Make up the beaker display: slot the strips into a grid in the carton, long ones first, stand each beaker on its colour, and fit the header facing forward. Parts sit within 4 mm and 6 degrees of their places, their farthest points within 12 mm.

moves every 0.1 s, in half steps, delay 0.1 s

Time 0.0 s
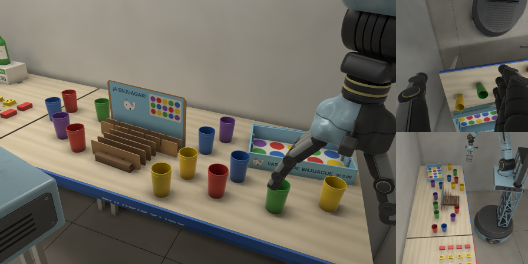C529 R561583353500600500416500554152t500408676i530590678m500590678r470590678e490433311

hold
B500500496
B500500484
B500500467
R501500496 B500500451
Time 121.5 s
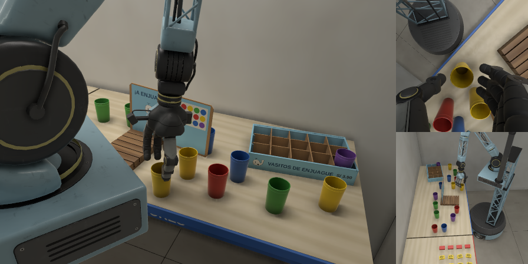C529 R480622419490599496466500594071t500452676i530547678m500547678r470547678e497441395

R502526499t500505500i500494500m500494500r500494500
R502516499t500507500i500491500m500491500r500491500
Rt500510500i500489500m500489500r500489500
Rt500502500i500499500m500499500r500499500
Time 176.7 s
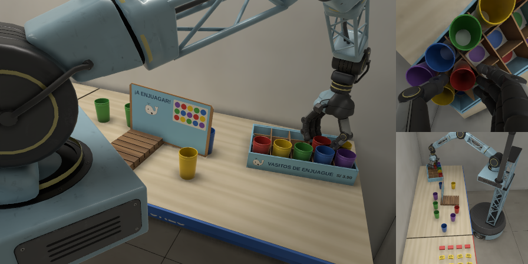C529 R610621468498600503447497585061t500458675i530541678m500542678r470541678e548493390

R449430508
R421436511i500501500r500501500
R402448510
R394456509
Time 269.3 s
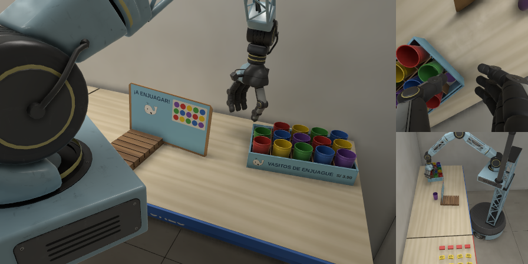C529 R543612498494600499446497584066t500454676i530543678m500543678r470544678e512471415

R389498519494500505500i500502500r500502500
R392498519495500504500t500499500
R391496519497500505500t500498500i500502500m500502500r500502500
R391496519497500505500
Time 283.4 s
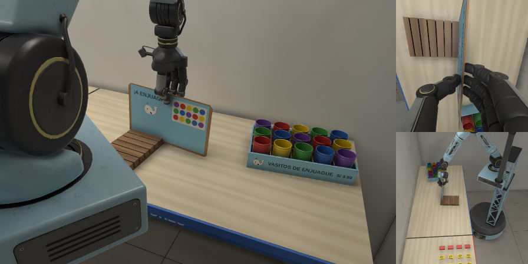C529 R479597483501599512543489590000t500488675i530510677m500509678r470509678e463437406

R500498500
R500486500
R500474500i500495498
R500462500
R502460499
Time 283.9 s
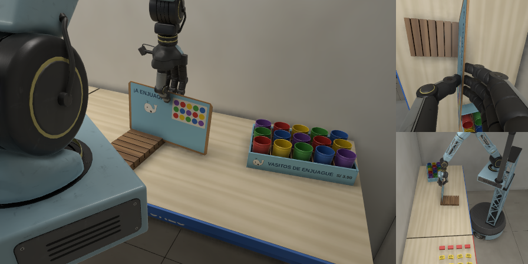C529 R478594483501599512543489590000t500488675i530509677m500509678r470509678e463435404

R511454504
R526448510500498500500
R551440521500496500500
R574438530499494498500
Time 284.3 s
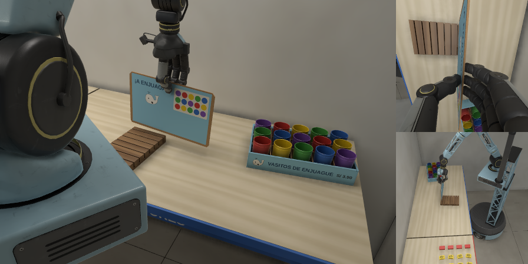C529 R482585485501599512542489590000t500488675i530509677m500509678r470509678e464431399

R592440536
R597442540499496498500
R601448539500494500500
R604454539500494500500
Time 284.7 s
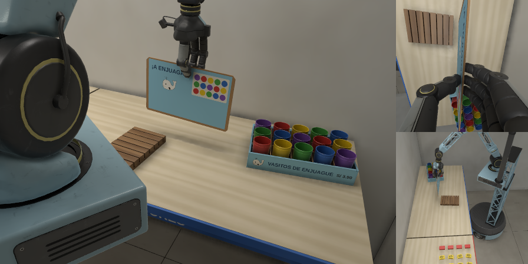C529 R499572492501599511539489592000t500488675i530509677m500509678r470509678e472433398

R609464535499496498500
R610468534499496498500
R612478530500494497500
R615484527502494499500
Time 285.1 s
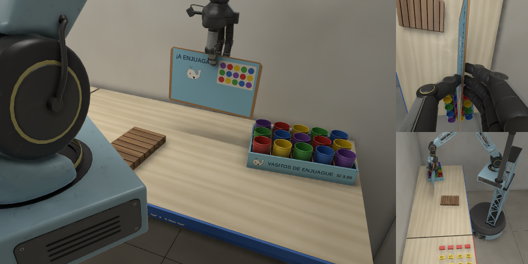C529 R521565499501599510535490593000t500488675i530509677m500509678r470509678e482438401

R617492523502494499500
R617498520
R618502515500496497500
R618502509500496497500
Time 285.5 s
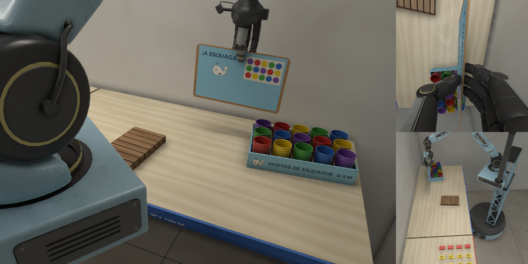C529 R542564503501599511532489594000t500488675i530509677m500509678r470509678e491445404

R619502503500494497500e556550518
R620504498502494499500
R619506493502494499500
R619508488500496497500
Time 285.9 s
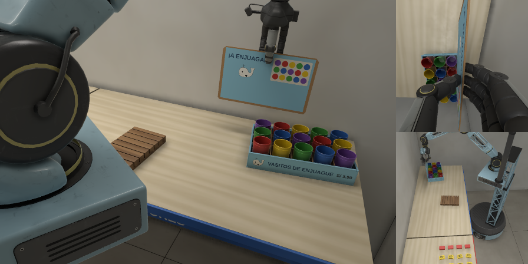C529 R569564505502599511528489595000t500488675i530509677m500509678r470509678e507458408

R617512482500496497500
R611522481500494497500
R600538483
R580554487500496497500
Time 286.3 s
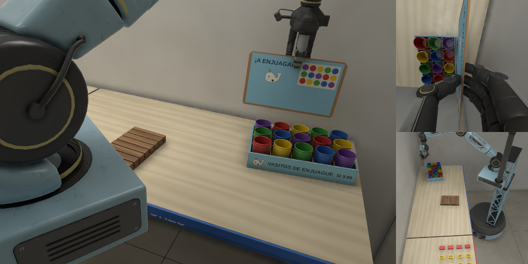C529 R592568501502599510524489596000t500488675i530509677m500509678r470509678e519471409

R546558493499496498500
R517548499
R502526499
R499508498502500499500
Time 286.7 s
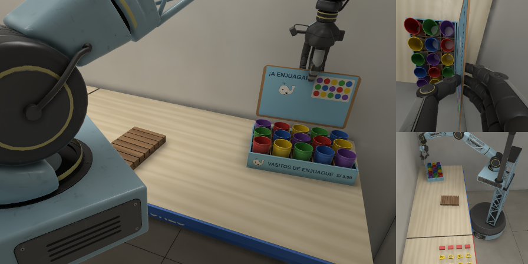C529 R600578500502600510522490597000t500488675i530509677m500509678r470509678e524478411

hold
hold
hold
R499502498
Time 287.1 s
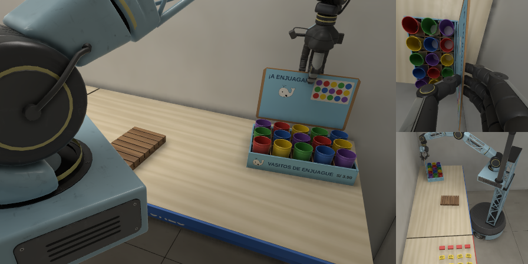C529 R600578500503599510522489597000t500488675i530509677m500509678r470509678e524478410

R500506497
R502508496
R501510494
R501510494
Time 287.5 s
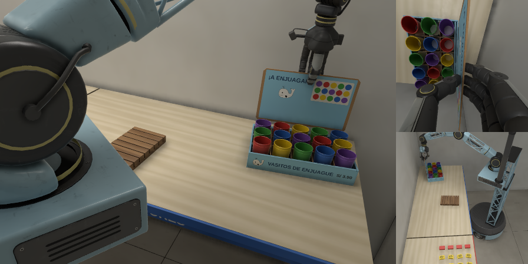C529 R600579500503599510522489597000t500488675i530509677m500509678r470509678e524478410

R502510493
R502510493500498500500
R502510493
R501510494
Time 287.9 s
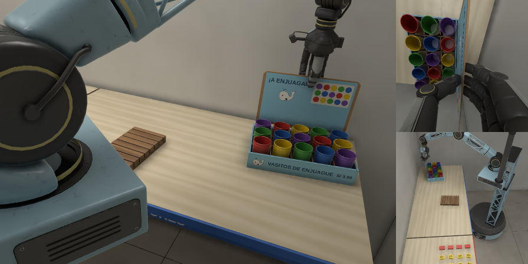C529 R600582498502599510521489597000t500488675i530509677m500509678r470509678e525478410

R502510496
R500512497
R499512498
R499512498
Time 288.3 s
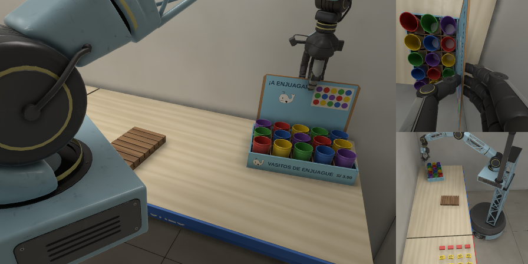C529 R601584498503599510521489597000t500488675i530509677m500509678r470509678e525479410

R500512500
R500512500
R500514500
R500514500
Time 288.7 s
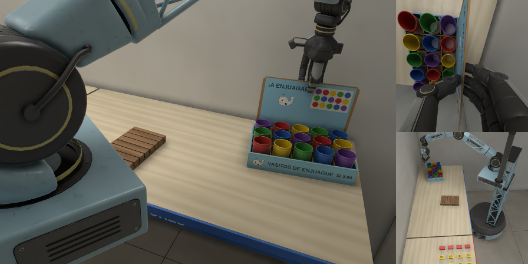C529 R601586498503599510521489597000t500488675i530509677m500509678r470509678e525479410

R500514500
R502498499
hold
hold
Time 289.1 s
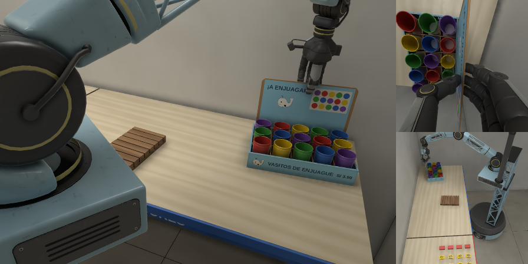C529 R600587498503599510521489597000t500488675i530510678m500509678r470509678e525480410

hold
hold
hold
R504498499
R506496498
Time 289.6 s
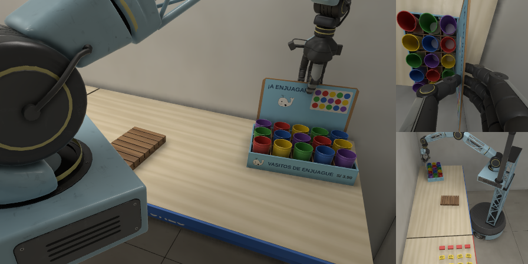C529 R601587498502599510521489597000t500488675i530510678m500509678r470509678e525480410

R503496497
R497494500
R494494502
R494494502
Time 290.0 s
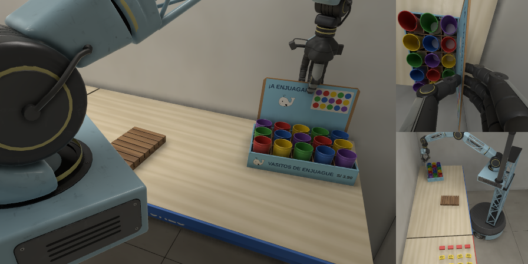C529 R601586498502599510522489597000t500488675i530510678m500509678r470509678e526480410

R497494500
R502494499
R506494498
R506496498
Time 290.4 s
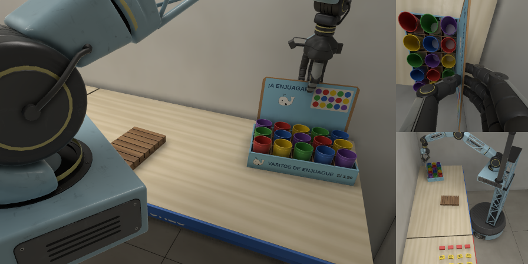C529 R601586498503599510521489597000t500488675i530510678m500509678r470509678e525479410

R502496499
R496496501
R493496501
R493496501
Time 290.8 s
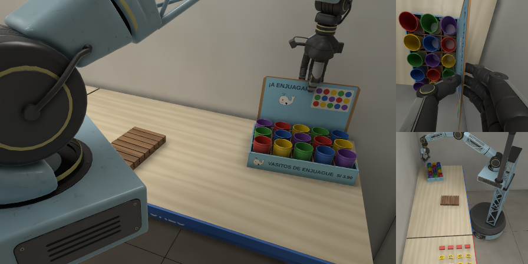C529 R601585498502599510521489597000t500488675i530510678m500509678r470509678e525479410

R499496498
R503496497
R506496498
R506496498
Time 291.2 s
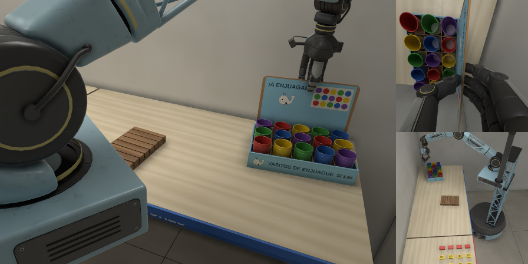C529 R601585498503599510521489597000t500488675i530510678m500509678r470509678e525478410

R502496499
R496496501
R493496501
R493496501
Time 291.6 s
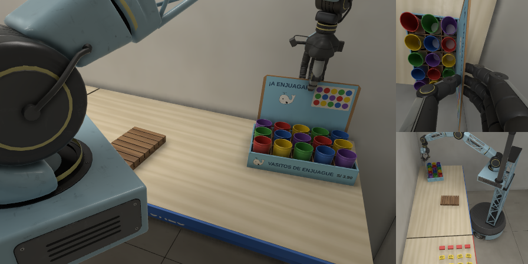C529 R600584498503599510521489597000t500488675i530510678m500509678r470509678e525478410

R499496498
R504496499
R507496499
R506498498
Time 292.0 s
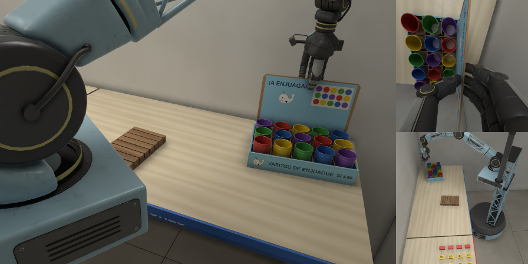C529 R601583498503599510521489597000t500488675i530510678m500509678r470509678e525478409

R502496499
R497494500
R496494501
hold
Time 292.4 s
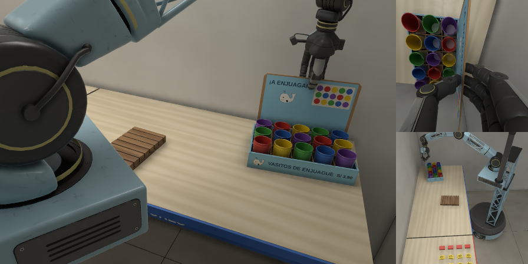C529 R601582498503599510521489597000t500488675i530510678m500509678r470509678e525478409

hold
hold
R501492502
R502488506
R502488512
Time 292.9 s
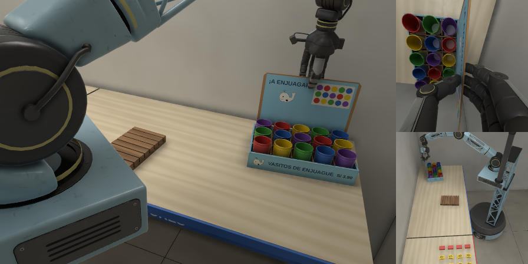C529 R601582498503599510521489597000t500488675i530510678m500509678r470509678e525478409

R503494516
hold
hold
hold
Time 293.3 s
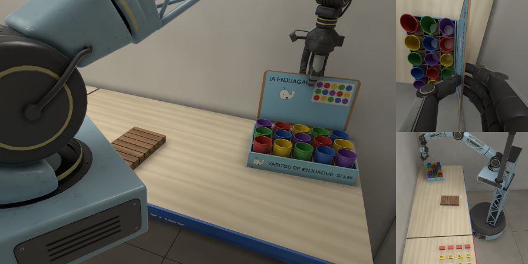C529 R601581500502599510521490597000t500488675i530510678m500509678r470509678e525480411

hold
R500498500
R500500500
R499502496
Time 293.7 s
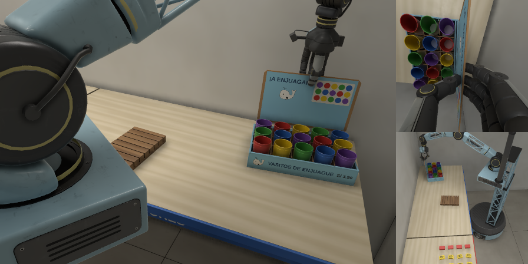C529 R601580500503599510521489597000t500488675i530510678m500509678r470509678e525480411

R499508493
R499508493
R499508493
R499508493
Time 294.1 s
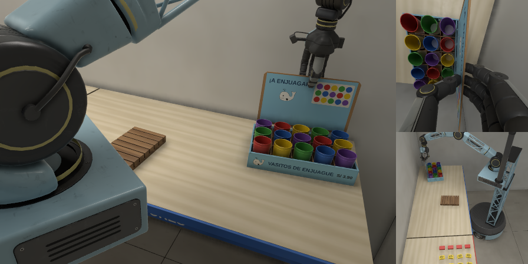C529 R601582499503599510521489597000t500488675i530510678m500509678r470509678e525479410

R499510493
R499510496
R499510498
R500510500
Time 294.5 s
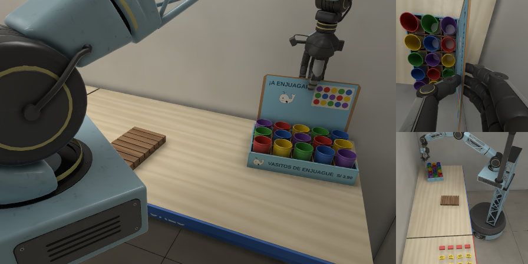C529 R601584498503599510521489597000t500488675i530510678m500509678r470509678e525479410

R500510500
R500510500
R500512500
R500512500
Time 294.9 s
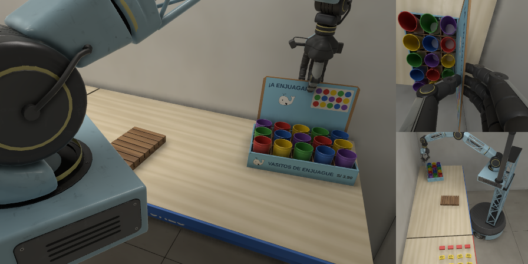C529 R601586498503599510521489597000t500488675i530510678m500509678r470509678e525480410

R500512500
R500512500
R500512500
hold
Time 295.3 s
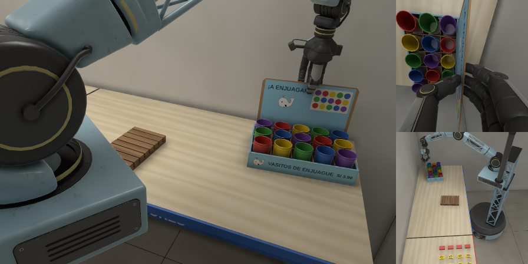C529 R601588498503599510521489597000t500488675i530510678m500509678r470509678e526481410

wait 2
R506504498
R507502496
R506500498
R503500497
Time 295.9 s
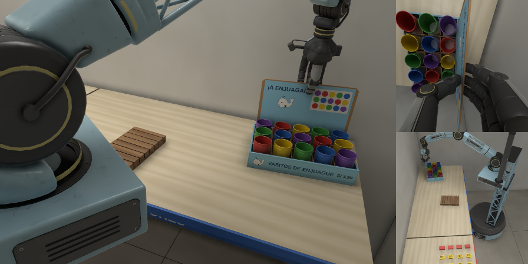C529 R601588498503599510521489597000t500488675i530510678m500509678r470509678e526481410

R497498500
hold
hold
R503496500
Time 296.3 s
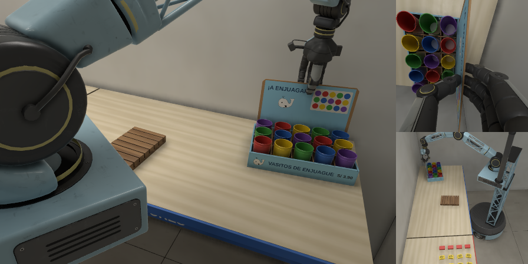C529 R601588498503599510521489597000t500488675i530510678m500509678r470509678e525480410

R504496499
R506494498
hold
R500496500
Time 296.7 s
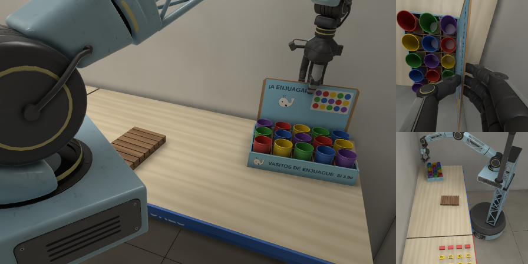C529 R601587498502599510521489597000t500488675i530510678m500509678r470509678e526481410

R494496502
R491496502
R496494501
R503496497
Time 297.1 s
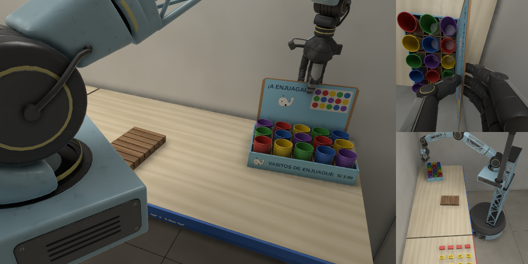C529 R600587498503599510521489597000t500488675i530510678m500509678r470509678e525480410

R507496496
R507496496
R503494500
R496494501
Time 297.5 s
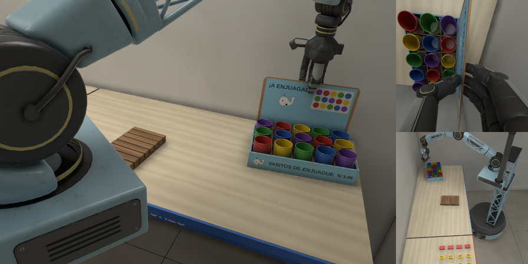C529 R602586498502599510521489597000t500488675i530510678m500509678r470509678e526480410

R491494502
R493494501
R500496500
R504496499
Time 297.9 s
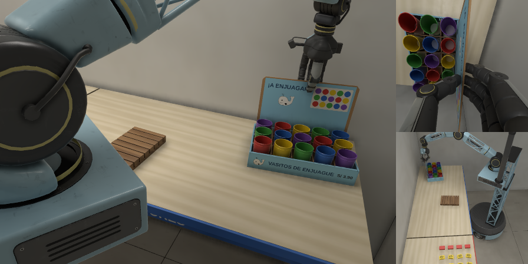C529 R601586498503599510521489597000t500488675i530510678m500509678r470509678e525479410

R506496498
R506496498
R502496499
R497496500
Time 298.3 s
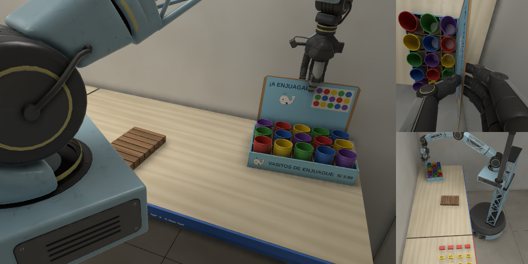C529 R602585498502599510521489597000t500488675i530510678m500509678r470509678e526480410

R493496501
R493496501
R497496500
R504498499
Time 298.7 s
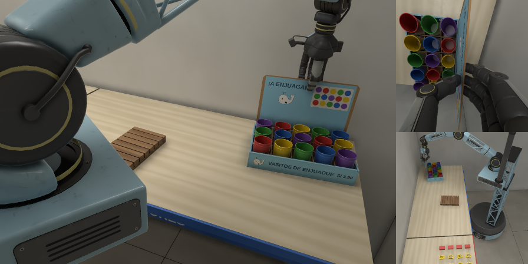C529 R600584498503599510521489597000t500488675i530510678m500509678r470509678e525479410

R506498498
R506498498
R502494499
R497494500
